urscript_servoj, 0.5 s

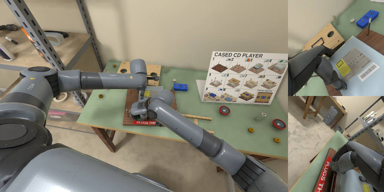R joints 35 16 -63 99 52 -61 -31, 408 160 881, 9 5 -99, -18 98 3, 6, tips 26 37 122, 25 58 124, 6 61 124, -13 41 60. L joints 47 56 -70 101 46 -66 73, 577 192 890, -28 -5 -96, -94 -18 29, 96, tips 17 9 122, 28 -100 125, 6 -107 125, -13 -40 67. Torso joints 748. Base. Camera 119 25 1494, 57 20 -80, 34 -94 0
servoj([0.6046, 0.2767, -1.0930, 1.7324, 0.8999, -1.0568, -0.5360]) # right
rq_move(239) # right
set_thumb([0.026, 0.037, 0.122]) # right
set_index([0.025, 0.058, 0.124]) # right
set_middle([0.006, 0.061, 0.124]) # right
set_ring([-0.013, 0.041, 0.060]) # right
servoj([0.8288, 0.9767, -1.2176, 1.7554, 0.8086, -1.1572, 1.2710]) # left
rq_move(0) # left
set_thumb([0.017, 0.009, 0.122]) # left
set_index([0.028, -0.100, 0.125]) # left
set_middle([0.006, -0.107, 0.125]) # left
set_ring([-0.013, -0.040, 0.067]) # left
set_torso([0.748])
set_base([0.000, 0.000, 0.0000])

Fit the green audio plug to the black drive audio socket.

servoj([0.6031, 0.2867, -1.0890, 1.7368, 0.9043, -1.0552, -0.5464]) # right
rq_move(255) # right
set_thumb([0.019, 0.047, 0.119]) # right
set_index([0.024, 0.052, 0.122]) # right
set_middle([0.006, 0.053, 0.121]) # right
set_ring([-0.013, 0.042, 0.058]) # right
servoj([0.8267, 0.9716, -1.2207, 1.7476, 0.8041, -1.1511, 1.2685]) # left
rq_move(38) # left
set_thumb([0.018, 0.008, 0.123]) # left
set_index([0.027, -0.091, 0.127]) # left
set_base([0.000, 0.000, 0.0001])
